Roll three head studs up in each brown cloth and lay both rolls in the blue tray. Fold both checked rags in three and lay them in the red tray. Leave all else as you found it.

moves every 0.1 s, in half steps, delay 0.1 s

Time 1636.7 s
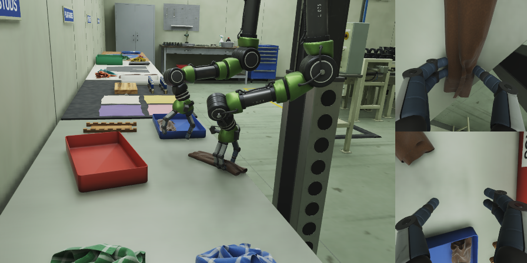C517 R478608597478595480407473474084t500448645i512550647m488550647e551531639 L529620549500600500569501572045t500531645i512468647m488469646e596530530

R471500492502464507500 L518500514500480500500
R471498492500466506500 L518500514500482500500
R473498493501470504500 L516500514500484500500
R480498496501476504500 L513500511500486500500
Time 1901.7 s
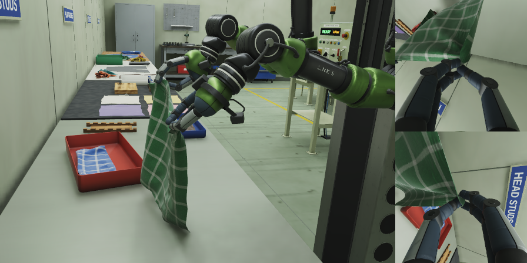C517 R473538491414539468461408492000t500497646i512506647m488505647e587527546 L488550425436564542477536410000t500501645i512492647m488498646e610528432

R501520503504502493500 L503498497485524514500
R502518501503502492500 L503498497485526514500
R502518501503502492500 L503498497485526512500
R502518501503502492500 L501498496484526511500
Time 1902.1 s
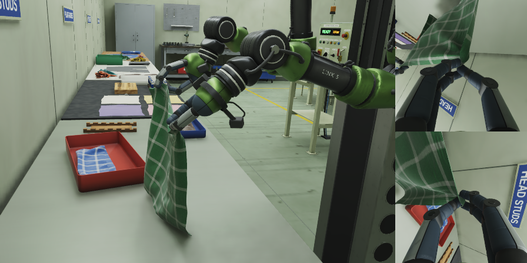C517 R473541491415543469458410490000t500497646i512506647m488505647e586527545 L488550424438563546462527411000t500501645i512492647m488498646e612527433

R501518503503502492500 L501498496485524512500
R501514503503502492500 L501498496485520512500
R501510503 L503498497489516509500
R504506501 L503498499494510506500
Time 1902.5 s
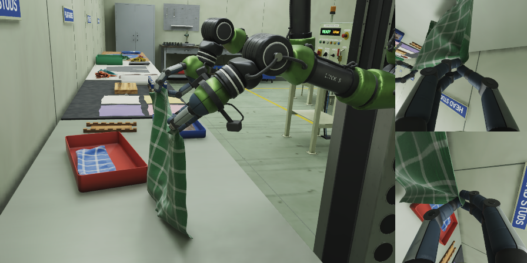C517 R473544491417547471454412490000t500497646i512506647m488505647e585527545 L488550423440564548450517415000t500501645i512492647m488498646e612527434

R504504501 L502498501497506503500
L502498501
R502500501
hold
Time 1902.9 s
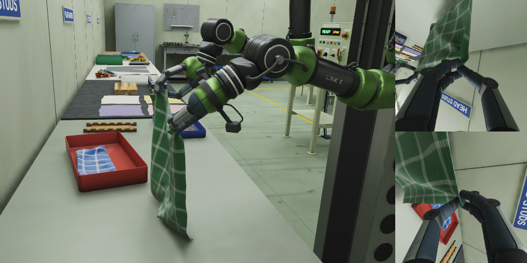C517 R473545491417548471453412490000t500497646i512506647m488505647e584527544 L488550423440563549447514417000t500501645i512492647m488498646e613527434

hold
hold
hold
hold
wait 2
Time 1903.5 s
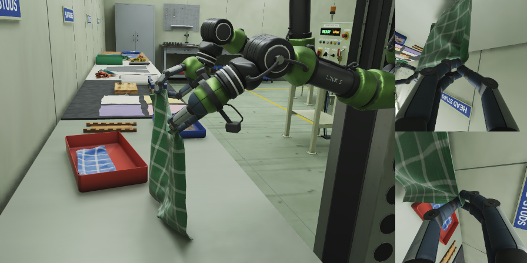C517 R473545491417548471453412489000t500497646i512506647m488505647e584527544 L488550423440563549447514417000t500501645i512492647m488498646e613527434

hold
hold
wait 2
R499502502501500498500 L500500500498500499500
R496508501501502496500 L496502499499500497500
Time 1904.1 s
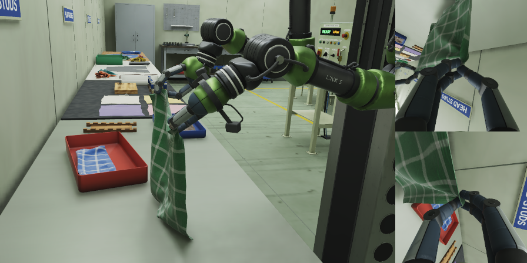C517 R473545491417548471453412489000t500497646i512506647m488505647e584527544 L488550423440564549447514417000t500501645i512492647m488498646e612527434

R494514500503502492500 L494506498497502495500
R492520499504504489500 L493510496496502494500
R492524499504504487500 L493514496494502494500
R496526501504504487500 L497516497494502494500
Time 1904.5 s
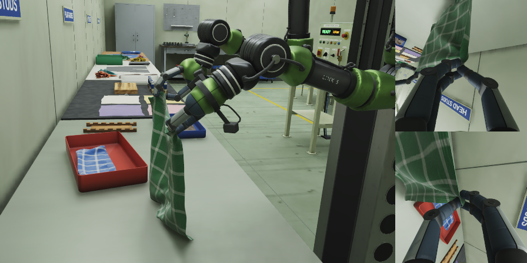C517 R472548491419553473448415489000t500497646i512506647m488505647e581528543 L487551423442566548447514417000t500501645i512492647m488498646e610528433

R499528502504502489500 L500516500494500494500
R505526504504502489500 L506518502494500494500
R513526504503502491500 L513520504494498494500
R521526507503500491500 L520522504494498494500
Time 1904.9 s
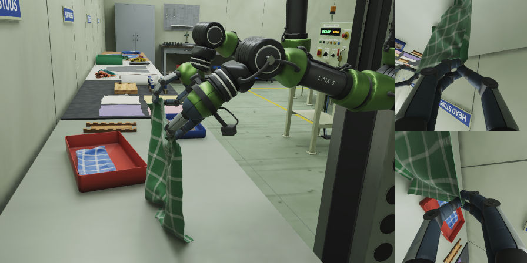C517 R472552492422558475444418488000t500497645i512506647m488505647e579528542 L487554423445569546447513416000t500501645i512492647m488498646e609528433

R527528507503500491500 L527524507494496494500
R532530506503500491500 L531528508494496494500
R534532507503500491500 L535530509494496494500
R537534508501500490500 L537532508492498491500
